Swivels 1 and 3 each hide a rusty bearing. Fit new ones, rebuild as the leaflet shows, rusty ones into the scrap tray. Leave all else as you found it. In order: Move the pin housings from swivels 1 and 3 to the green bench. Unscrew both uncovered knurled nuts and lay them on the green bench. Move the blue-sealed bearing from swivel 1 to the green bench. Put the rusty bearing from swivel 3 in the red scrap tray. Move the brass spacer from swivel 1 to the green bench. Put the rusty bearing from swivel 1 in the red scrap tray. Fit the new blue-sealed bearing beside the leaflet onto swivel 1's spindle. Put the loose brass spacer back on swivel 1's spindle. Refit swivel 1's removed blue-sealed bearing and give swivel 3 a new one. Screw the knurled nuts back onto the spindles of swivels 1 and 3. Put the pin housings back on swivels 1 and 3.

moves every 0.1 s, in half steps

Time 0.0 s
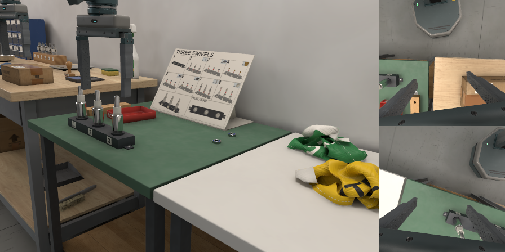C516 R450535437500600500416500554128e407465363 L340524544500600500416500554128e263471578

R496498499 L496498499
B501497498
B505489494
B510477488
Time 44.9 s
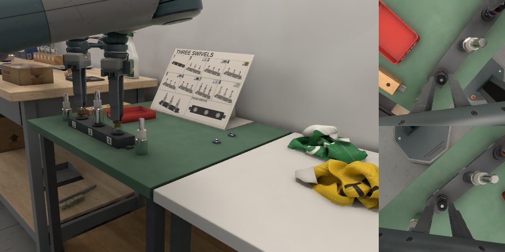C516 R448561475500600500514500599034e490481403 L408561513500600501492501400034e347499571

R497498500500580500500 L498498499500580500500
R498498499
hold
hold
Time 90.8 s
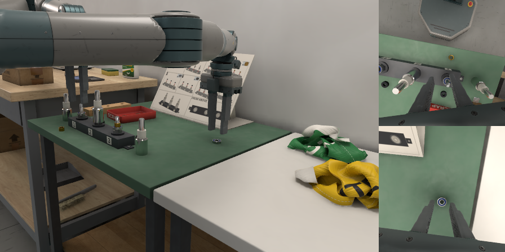C516 R524572486500600500569500428039e493502406 L406558505500600501409500541040e350480567

L402582457
L430578471
L459554483497498500500
hold
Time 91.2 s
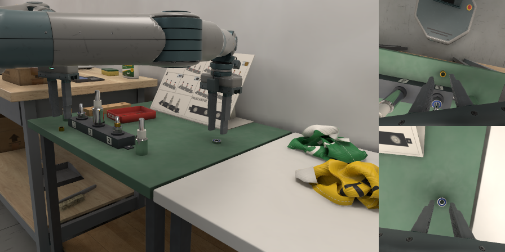C516 R524572486500600500569500428039e492502406 L396570501501600501408500540040e349487569

hold
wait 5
L499500502
hold
hold
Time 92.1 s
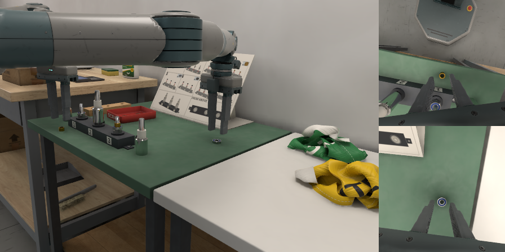C516 R524572486500600500569500428039e493502406 L395571500500600500408500539040e348488569

hold
hold
L496522499
L496544499
L496552499
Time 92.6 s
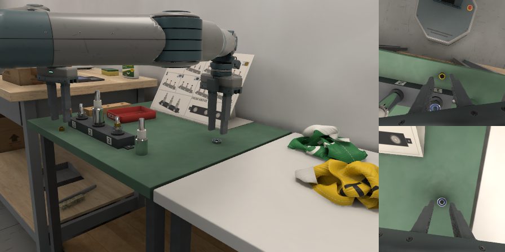C516 R524572486500600500569500428039e493502406 L395572501500600500408500539040e348490570

L498544499
L498528499
L498518499
hold
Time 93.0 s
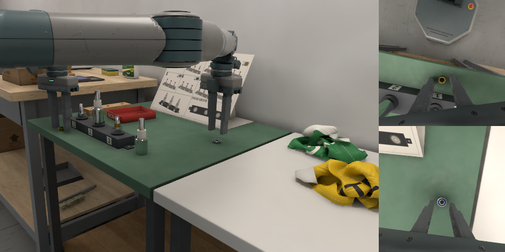C516 R524572486500600500569500428039e493502406 L395579501500600500408500539040e349495570

hold
hold
L498500499
L498500499500500500460
hold
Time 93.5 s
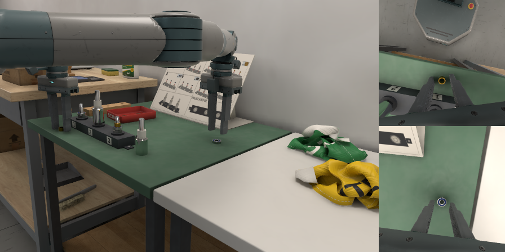C516 R524572486500600500569500428039e493502406 L395580500500600500408500539040e349495570

hold
hold
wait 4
L497482500
L499466502
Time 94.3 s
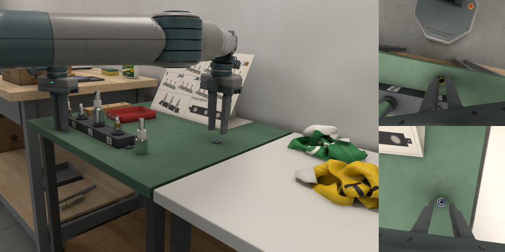C516 R524572486500600500569500428039e493502406 L395580500500600500408500539016e350495570

L496450507500498500500e487462499
L493442518500494500500e473456503
L489434541500484500500
L488426563500474500500
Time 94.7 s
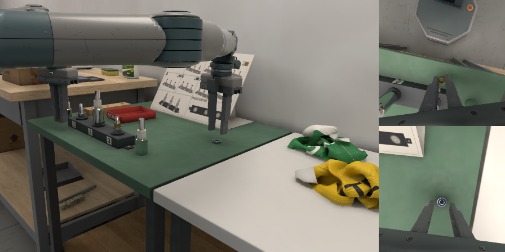C516 R524572486500600500569500428039e493502406 L395573502500600500408500538016e346489570

L501418575500464500500
L519414572502456501500
L552420547502450501500
L575434520502450501500
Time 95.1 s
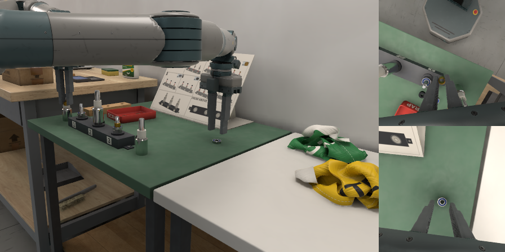C516 R524571486500600500569500428039e493502406 L397559514500600500401500516016e336482572

L578466499500460500500
L563494491500472500500
L536510492
hold
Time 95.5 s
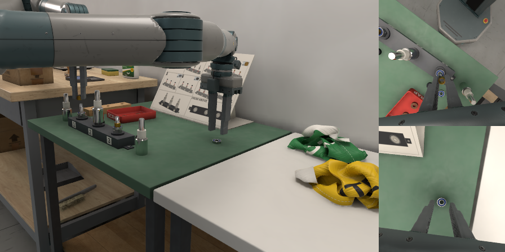C516 R524572486500600500569500428039e493502406 L408556514499600500400499498016e344479569

R497496500
L500500497
hold
hold
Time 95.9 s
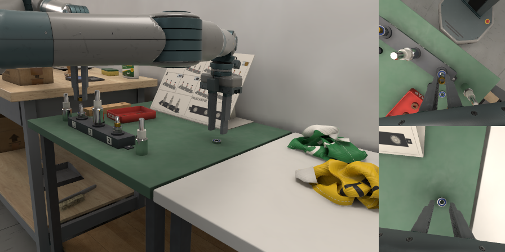C516 R524572486500600500569500428039e492502406 L408556513499600500400499497016e345479569

hold
L498510499
L498522499
L498534499501500498500
L498538499
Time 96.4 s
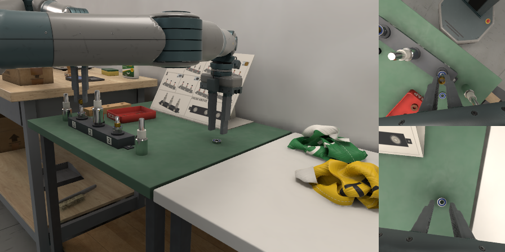C516 R524572486500600500569500428039e492502406 L408559513500600500400500497016e346481569

L497538500e506520502
L497538500
L497530500
L498520499500500500523
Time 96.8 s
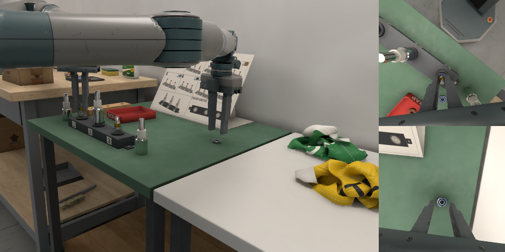C516 R524572486500600500569500428039e492502406 L408565513500600500400500497016e346484569

hold
hold
hold
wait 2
L497484500
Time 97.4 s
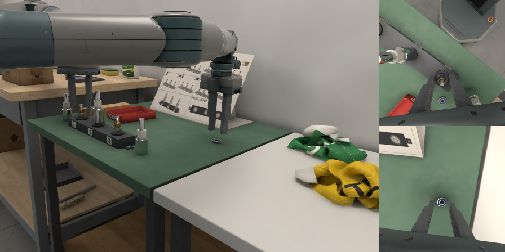C516 R524572486500600500569500428039e492502406 L408567513500600500400500497039e347485569

L497468500
L497450500
L499442502
L501446517498498499500
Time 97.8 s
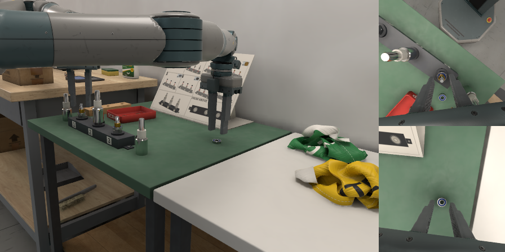C516 R524572486500600500569500428039e492502406 L408562513500600501400500497039e346482569

L501462538500496500500
L504490569500492500500
L507520593500490500500
L509550603500488500500
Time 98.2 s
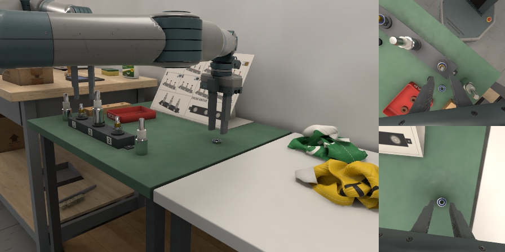C516 R524572486500600500569500428039e492502406 L409557521500600500400500494039e341481571

L507570602500490500500e462548523
L504574581500492500500
L503568558501494498500
L501546533
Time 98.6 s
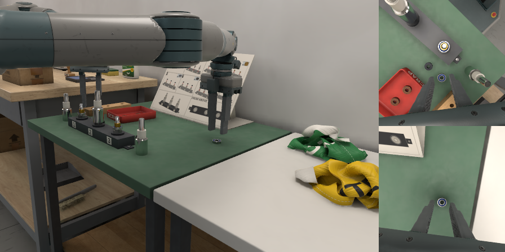C516 R524572486500600500569500428039e492502406 L411568535499600499401499489039e336488574

L500526516
hold
L497502500
hold
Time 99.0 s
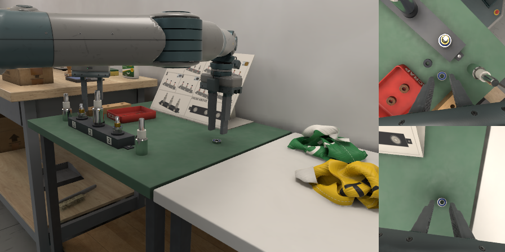C516 R524572486500600500569500428039e492502406 L411572537500600500401500488039e335490574

hold
R496518499 L498518499
R496538499 L498536499
R496546499 L498546499
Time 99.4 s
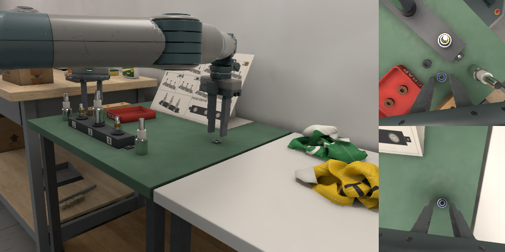C516 R524575486500600500569500428039e493503406 L410575537500600500401500488039e335492574

R498542499 L500540500
R498528499 L498528499
R497516497500500500500 L498518499
R497508497
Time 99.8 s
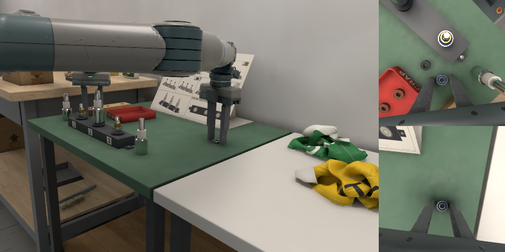C516 R524579486500600500569500428039e493506406 L411579537500600500401500488039e336495575

hold
L498502499
R497500500500500500460 L498500499500500500461
hold
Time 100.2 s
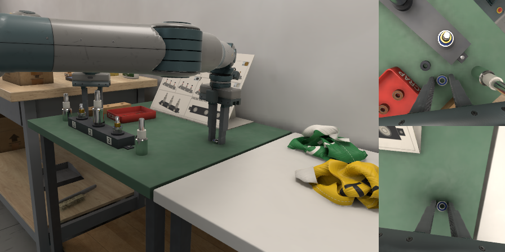C516 R524580486500600500569500428026e493506406 L411580537500600500401500488027e336495575

hold
R498498499
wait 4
R500498497
hold
hold
R498484499 L497482500
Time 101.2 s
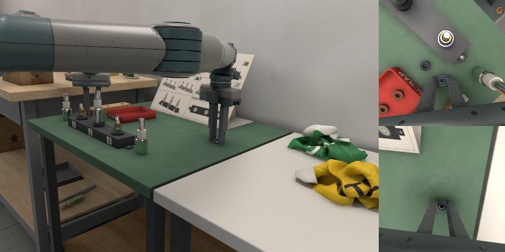C516 R524580486500600500569500428026e493506406 L411580537500600500401500488026e336495575

R494468498 L498468499
R480454496500496500500 L497458497
R457446492500494500500 L498454493
R425444488500488500500e504466474 L498450487
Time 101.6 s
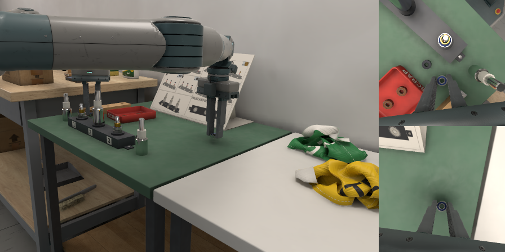C516 R522575485500600500570500429026e493504405 L411575537500600500401500488026e335493574

R397440485500484500500e505466467 L497444479500498500500e505466494
R375442482499480502500e505466467 L495440472e507462492
R365444481499478502500 L495436466500496500500e511458491
R360448479499476502500 L494440461e515464489
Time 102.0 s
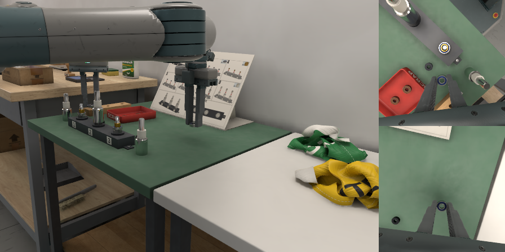C516 R503565483501600500577499437026e494498398 L410565533500600500401500487026e336487573

R358452480499476502500 L494442458500496500500e515466489
R355458481499476502500 L494446455499496502500e515468489
R354462479500476503500 L494448449500496500500
R354466479500476503500 L492456445499496502500
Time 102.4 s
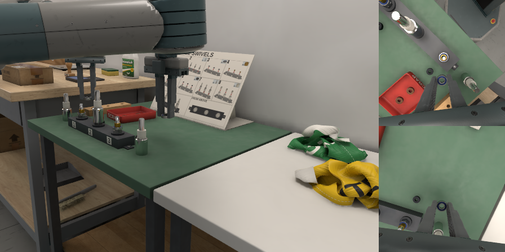C516 R484560480501600500584499446026e494494396 L410558527500600500401500485026e338482572

R352470478497476503500 L493462441500494500500
R352476478497476503500 L493476438
R354482479499478502500e493480536 L493492438500494500500
R371494481499480502500e493490539 L494508449
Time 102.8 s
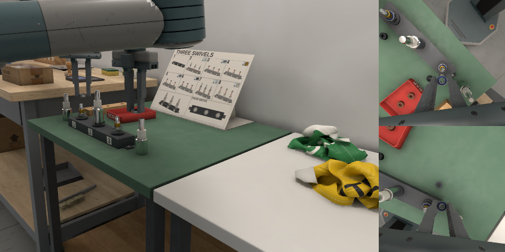C516 R459556477501600500591499458026e493492399 L409554517500600500402500482026e342478569

R397504485499484502500e494494534 L495518464
R433508489 L497518479
R463506494 L498512490
hold
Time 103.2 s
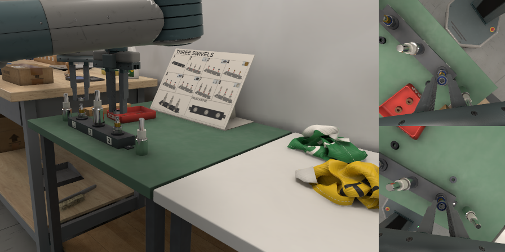C516 R448557475500600500593500463026e492491403 L408557513500600500402500481026e345478568

hold
hold
hold
R497510500 L497512500
R497522500500498500500 L497524500
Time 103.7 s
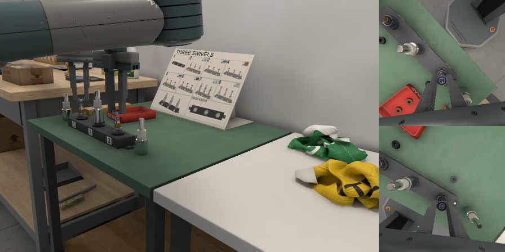C516 R448557475500600500593500463026e492491403 L408557513500600500402500481026e345479568

R497534500 L498534499
R498538499 L498536499
R500530500503500500500 L500530497
R498520499503500500514 L498520499500500500514
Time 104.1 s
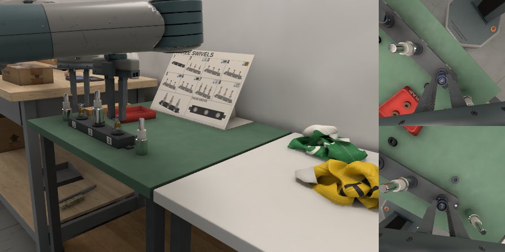C516 R448562475500600499593500464026e492494404 L408562513500600500402500481026e346482569

hold
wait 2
L498500499
hold
hold
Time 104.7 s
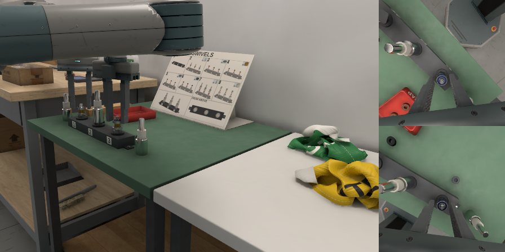C516 R448564475500600500593500464040e493495403 L408564513500600500402500481040e346483569

hold
R498474499 L498474499
R500450500 L497452503
R508434507500498500500 L491448519
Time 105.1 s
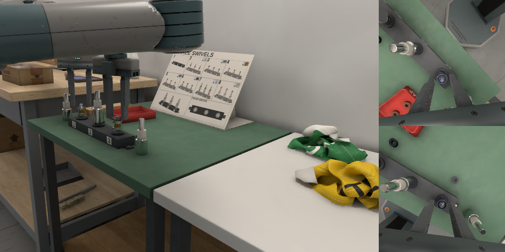C516 R448560475500600501593500464040e493494403 L408560514500600500402500481040e346482569

R517438517500494500500 L484466539501504498500
R539470537498488499500 L488502569500510500500e449510522
R559506557498484499500 L501532588500516500500
R567552563498482499500e497534534 L535554578500518500500
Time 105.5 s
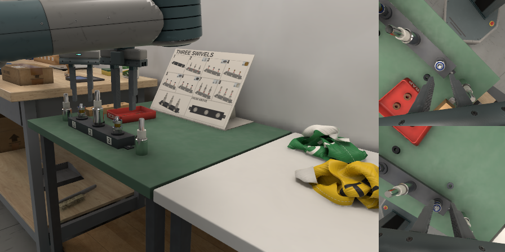C516 R453555480500600500595500469040e492491405 L407559522500600500401500485040e339481571

R564582558500484500500e499550528 L568564553500518500500
R547592541500488500500e500552521 L580562524501514498500
R533584523501492498500 L572554502501512498500
R516556512 L548536494
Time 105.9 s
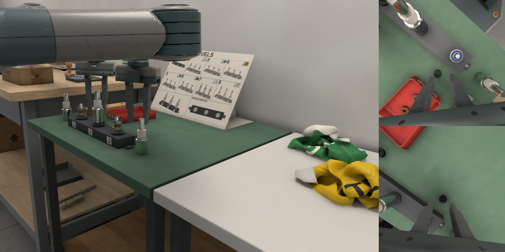C516 R461568488499600499597500476040e492498409 L417569528500600500400500494040e345488571

hold
R499510502
R497502500
hold
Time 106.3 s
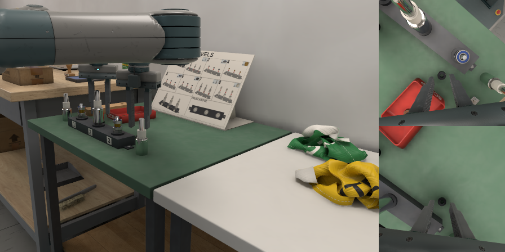C516 R462571488500600500597500477040e492500409 L421571528500600500400500495040e348490570

hold
R498520499 L498520499
R498540499 L498540499
R498548499 L498548499
R498542499 L500542500
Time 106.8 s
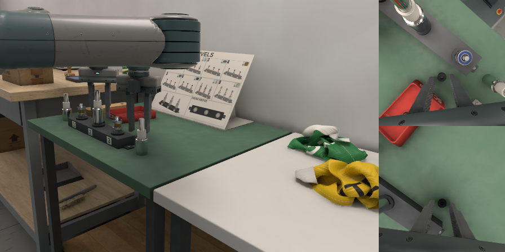C516 R462576488500600500597500477040e492503409 L421576528500600500400500495040e348493570

R498528499 L500528500
R498516499 L498516499
R498508499 L498508499
L498504499
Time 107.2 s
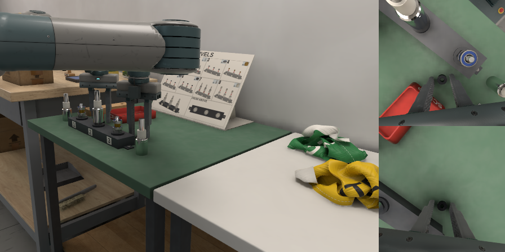C516 R462580488500600500597500477040e492505409 L421580528500600500400500495040e349495570

R498502499
hold
R498500499500498500460 L498498499500500500460
hold
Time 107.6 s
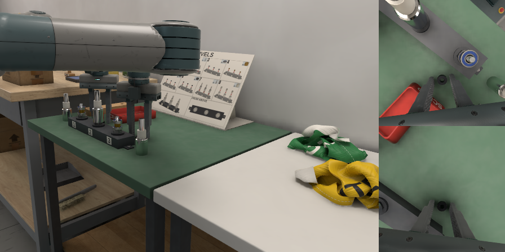C516 R462580488500600500597500477035e492506409 L421580528500600500400500495038e349495570

hold
hold
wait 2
R498482499 L498484499
R497466500 L496468499
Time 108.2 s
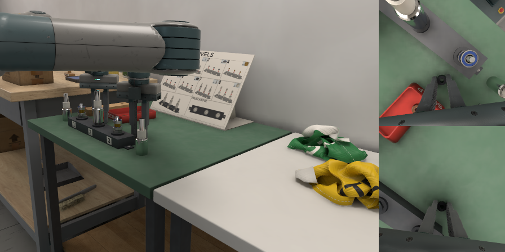C516 R462580488500600500597500477023e492506409 L421580528500600500400500495023e349495570

R490448502500498500500 L490450502500498500500
R479440506500494500500 L479440503500496500500e482466503
R454430510500486500500 L456432505500492500500e461454508
R431424512500476500500 L434424503500488500500e440450514
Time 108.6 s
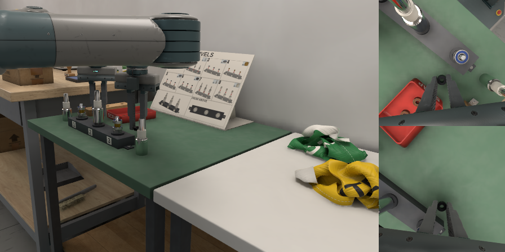C516 R460572489500600500598500480023e491501410 L419572528500600500400500494023e346490571

R419416499500464500500 L421418490500482500500
R422414477500454500500 L423414470499476502500
R445422444499450502500e500456482 L450420438499474502500
R469438420499452502500e510468448 L479434418500476503500
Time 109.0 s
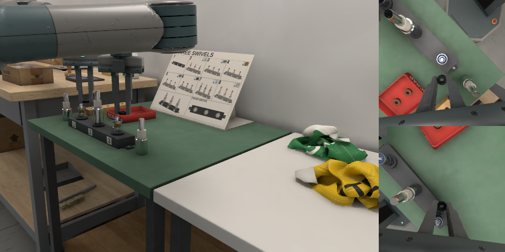C516 R449561489501600500600499498023e490494413 L408561527501600500401501484023e337482572

R493468417499462502500e513484440 L501466416500480503500
R505496430499474502500 L512494431
R505510457499484502500 L510510458500492500500
L504510480
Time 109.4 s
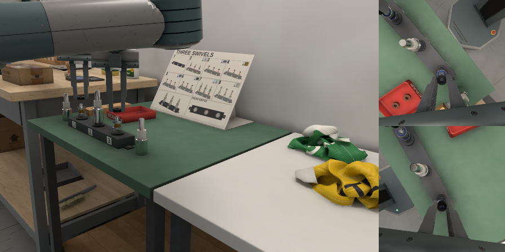C516 R448556476500600500598500518023e492492404 L408556514500600500403500474023e344478568

hold
hold
hold
hold
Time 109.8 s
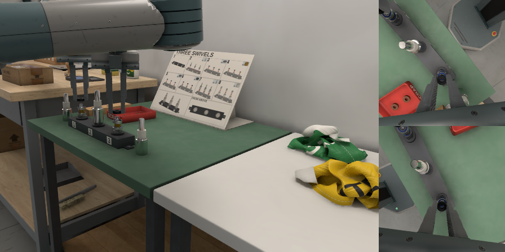C516 R448557475500600500598500520023e492493403 L408557513500600500404500473023e345478568

R500506497 L498506499500498500500
R500512497 L498514499
R498518499 L498518499
R498518499 L498518499500498500500
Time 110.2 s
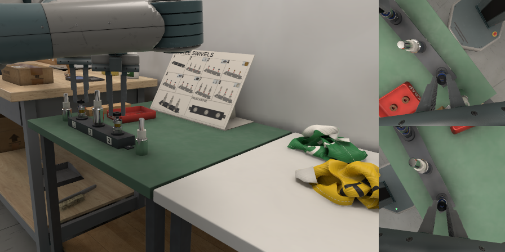C516 R448559475500600500598500520023e492494403 L408559513500600500404500472023e345479569

R498514499 L498514499
R498510499501508498500 L498510499500506500500
R498504499501546498500 L498504499500546500500
R498502499500592500500e499494502 L498502499500592500500
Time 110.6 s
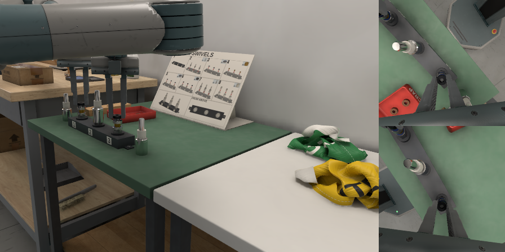C516 R448561475500600500600500509023e493495403 L408560513500600500402500482023e346480569

R498502499500632500500 L498500499500630500500
R498502499500650500500 L498500499500650500500e502524504
R498502499500658500500 L498500499500656500500
R498502499500660500500e497488503 L498500499499660502500
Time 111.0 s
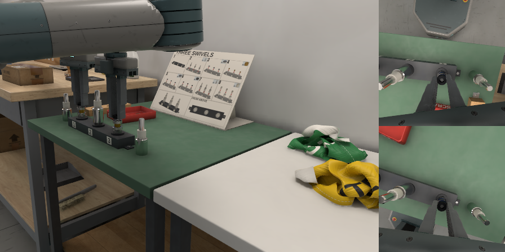C516 R448561475500600500578500437023e492493403 L408560513500600500417500557023e346484569

R498502499500660500500 L498500499499660502500
R498502499500660500500 L498500499499660502500e502522504
R498502499500660500500 L498500499500660500500
R498502499500662500500e498484499 L498500499500660500500
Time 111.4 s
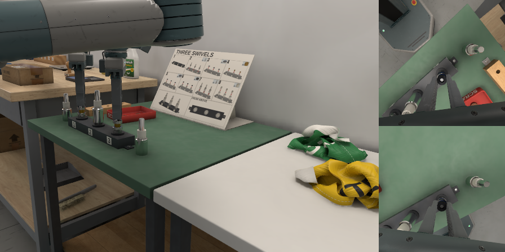C516 R448561475500600500504500400023e492491403 L408561513500600500489500599023e346487570

R498500499500662500500 L498500499500660500500
R498500499500662500500 L498500499500660500500
R498502499500660500500 L498500499500660500500e504520501
R498502499500660500500 L498500499500660500500
